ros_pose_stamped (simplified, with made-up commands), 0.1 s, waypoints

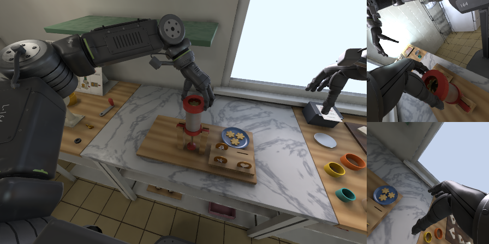R 508 -240 1139, 0 0 -100, 100 0 0, 81, tips 13 -10 103, 18 89 104, 3 90 105, -11 90 102, -24 88 86. L 492 71 1077, 0 0 -100, 30 95 0, 70, tips 14 7 104, 20 -76 106, 5 -76 105, -9 -36 47, -18 -35 43. Base. Head 14 46. Camera 132 19 1359, 68 17 -72, 25 -97 0
right_pose: {position: {x: 0.5079, y: -0.2398, z: 1.1391}, orientation: {x: -0.708, y: -0.707, z: 0.001, w: 0.001}}
right_gripper: {position: 0.0806}
right_thumb: {thumb_x: 0.0125, thumb_y: -0.0103, thumb_z: 0.1033}
right_index: {index_x: 0.0177, index_y: 0.0890, index_z: 0.1043}
right_middle: {middle_x: 0.0033, middle_y: 0.0896, middle_z: 0.1053}
right_ring: {ring_x: -0.0105, ring_y: 0.0899, ring_z: 0.1022}
right_little: {little_x: -0.0237, little_y: 0.0878, little_z: 0.0858}
left_pose: {position: {x: 0.4925, y: 0.0710, z: 1.0770}, orientation: {x: 0.152, y: 0.988, z: 0.000, w: 0.002}}
left_gripper: {position: 0.0705}
left_thumb: {thumb_x: 0.0140, thumb_y: 0.0069, thumb_z: 0.1044}
left_index: {index_x: 0.0197, index_y: -0.0764, index_z: 0.1057}
left_middle: {middle_x: 0.0047, middle_y: -0.0760, middle_z: 0.1054}
left_ring: {ring_x: -0.0088, ring_y: -0.0363, ring_z: 0.0471}
left_little: {little_x: -0.0185, little_y: -0.0354, little_z: 0.0429}
base: {forward: 0.0000, left: 0.0000, turn_left: 0.000}
head: {pan: 0.251, tilt: 0.796}

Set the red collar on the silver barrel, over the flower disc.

right_pose: {position: {x: 0.5080, y: -0.2399, z: 1.1391}, orientation: {x: -0.708, y: -0.707, z: 0.000, w: 0.000}}
left_pose: {position: {x: 0.4926, y: 0.0703, z: 1.0833}, orientation: {x: 0.153, y: 0.988, z: 0.001, w: 0.001}}
left_gripper: {position: 0.0745}
left_thumb: {thumb_x: 0.0135, thumb_y: 0.0080, thumb_z: 0.1043}
left_index: {index_x: 0.0196, index_y: -0.0813, index_z: 0.1056}
left_middle: {middle_x: 0.0047, middle_y: -0.0811, middle_z: 0.1054}
left_ring: {ring_x: -0.0082, ring_y: -0.0348, ring_z: 0.0475}
left_little: {little_x: -0.0179, little_y: -0.0345, little_z: 0.0427}
base: {forward: 0.0001, left: 0.0000, turn_left: 0.000}
head: {pan: 0.240, tilt: 0.795}
